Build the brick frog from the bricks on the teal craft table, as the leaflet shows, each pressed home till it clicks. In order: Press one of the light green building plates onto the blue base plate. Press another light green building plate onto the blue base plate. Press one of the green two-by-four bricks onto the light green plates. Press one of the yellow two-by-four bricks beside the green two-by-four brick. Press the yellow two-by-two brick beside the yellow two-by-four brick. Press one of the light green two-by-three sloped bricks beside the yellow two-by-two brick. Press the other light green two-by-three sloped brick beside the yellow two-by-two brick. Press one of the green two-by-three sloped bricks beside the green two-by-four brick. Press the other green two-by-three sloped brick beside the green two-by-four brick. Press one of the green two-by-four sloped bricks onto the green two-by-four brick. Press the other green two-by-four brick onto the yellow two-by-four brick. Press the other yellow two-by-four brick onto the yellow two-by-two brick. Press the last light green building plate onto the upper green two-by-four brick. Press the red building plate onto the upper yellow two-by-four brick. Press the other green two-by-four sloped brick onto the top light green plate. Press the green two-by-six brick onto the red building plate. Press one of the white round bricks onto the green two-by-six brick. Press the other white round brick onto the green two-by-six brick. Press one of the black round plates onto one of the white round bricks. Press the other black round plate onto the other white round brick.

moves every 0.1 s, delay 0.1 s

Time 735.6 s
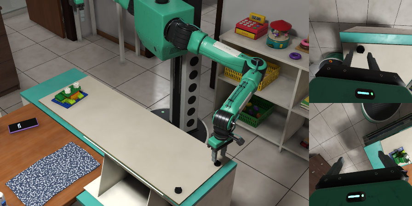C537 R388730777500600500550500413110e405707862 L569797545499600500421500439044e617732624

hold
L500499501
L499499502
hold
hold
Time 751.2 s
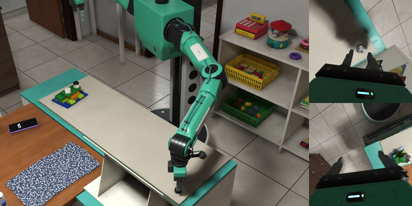C537 R388730777500600500550500413110e405707862 L523798507500600500498500400045e564718587

L500513501
L501506501
L501503502
hold
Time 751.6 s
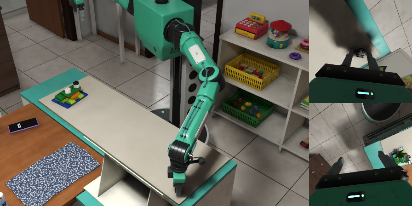C537 R388730777500600500550500413110e405707862 L523806507500600501498500400045e562720587

hold
L500499501499500500460
L500499501499500500460
L500498501500500500460
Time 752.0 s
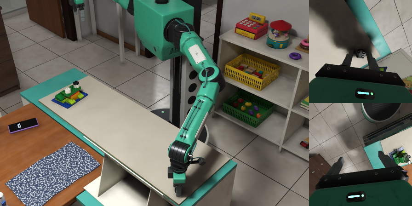C537 R388730777500600500550500413110e405707862 L523806507500600500498500400045e562721587

L500498501500500500490
L500498501500500500490
L501499501500500500490
hold
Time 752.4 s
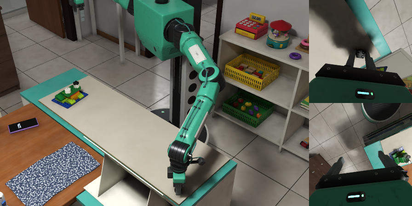C537 R388730777500600500550500413110e405707862 L522806507500600500498500400031e562721587

hold
L500498501
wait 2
L500488501
L499477503
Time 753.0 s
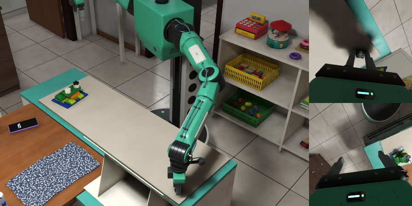C537 R388730777500600500550500413110e405707862 L523806507500600500498500400031e562721587

L495463509
Re499501499 L488455516500501500500e517486505
L477456527500503500500
L467463538500504500500
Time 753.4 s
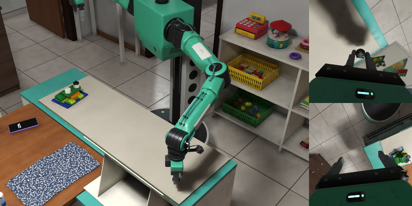C537 R388730777500600500550500413110e405707862 L519790512499600500497500400031e568717588

L461472545501505499500
L458480547501505500500
L457487549501506500500
L457491549501506500500
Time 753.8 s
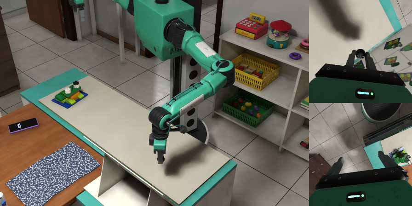C537 R388730777500600500550500413110e405708862 L502780530500600499490499401031e573715590

L456494550501506500500e489495497
L456497550501505500500e484492495
L456498550500505500500
L456499550500506500500
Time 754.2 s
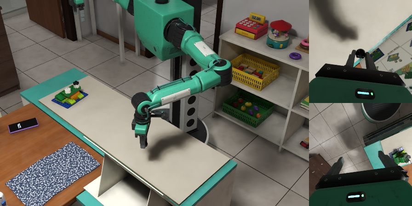C537 R388730777500600500550500413110e405708862 L485778550500600500482500402031e570713589

L456500550501506501500
L456500550501505501500
L456499549501505500500e465491493
L456499549500506500500e461488494
